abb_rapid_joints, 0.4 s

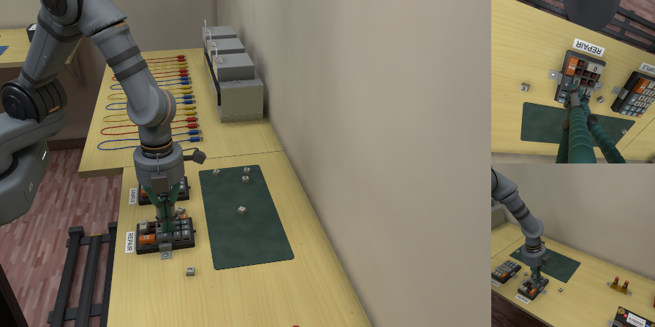R joints -42 76 31 123 -8 31 79, 435 -69 43, 0 0 -100, -86 50 0, 2. Torso joints 776. Base. Camera 486 -831 687, 14 83 -54, 98 -17 -1
MoveAbsJ [-42.3,76.2,30.5,122.7,-8.3,31.0,78.7], vmax, fine, tool0;
g_MoveTo 2.3;
Set_torso [775.6];
Set_base [0.0,0.0,0.0];

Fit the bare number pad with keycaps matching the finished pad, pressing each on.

MoveAbsJ [-45.3,68.9,29.6,120.0,-8.9,35.0,75.7], vmax, fine, tool0;
g_MoveTo 30.0;
Set_base [0.0,0.1,0.0];
